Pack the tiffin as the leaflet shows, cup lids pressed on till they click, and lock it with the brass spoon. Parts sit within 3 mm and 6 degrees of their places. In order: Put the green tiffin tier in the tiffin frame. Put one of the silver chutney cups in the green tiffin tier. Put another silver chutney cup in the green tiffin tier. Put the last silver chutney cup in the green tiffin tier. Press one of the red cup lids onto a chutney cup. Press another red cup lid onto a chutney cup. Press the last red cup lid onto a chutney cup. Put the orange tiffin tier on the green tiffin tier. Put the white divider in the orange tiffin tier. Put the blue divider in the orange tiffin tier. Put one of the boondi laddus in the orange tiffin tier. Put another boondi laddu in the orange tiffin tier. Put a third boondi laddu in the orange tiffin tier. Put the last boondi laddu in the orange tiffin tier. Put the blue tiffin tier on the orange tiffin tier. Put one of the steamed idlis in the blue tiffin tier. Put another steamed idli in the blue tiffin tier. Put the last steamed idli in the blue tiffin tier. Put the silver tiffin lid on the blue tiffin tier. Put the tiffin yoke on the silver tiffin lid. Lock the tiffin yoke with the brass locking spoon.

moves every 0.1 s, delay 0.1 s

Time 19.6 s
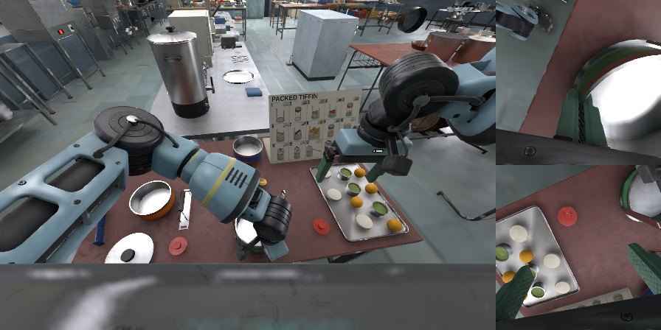C549 R559581314499600500400499500110e629522279 L517639289502600499461501592003e450550311 E500549

R509509506500507500500 L500500500500500500540
R517516512500511500500 L500500500500500500536
R524523517500513500500 L500499500
R531530521500515500500 L500494500
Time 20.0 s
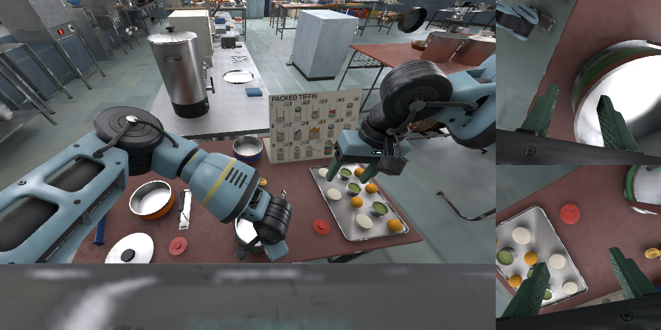C549 R563585317500600500401500510070e631525278 L517639289502600499461501592053e450550311 E500549

R536534524500517500500 L501485500
R537536526500517500500e507513494 L500472501
R537536526501517500500e504512497 L499461503
R538535525501518499500 L492452508
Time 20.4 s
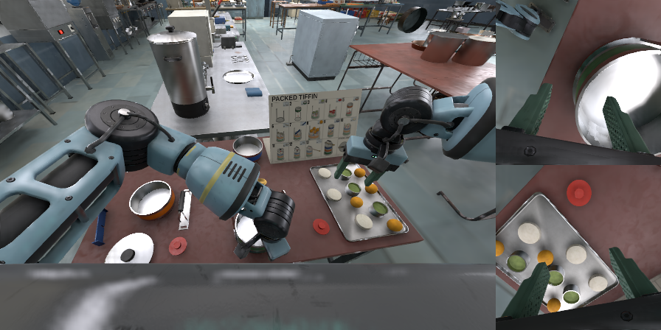C549 R576597325499600499405499531070e634532275 L517634289502600499461501592060e449546311 E500549

R538536525500518499500 L485448513
R537535525500518500500 L476449515
R536535525501518500500 L467453514e459468493
R532531522501518499500 L459458512
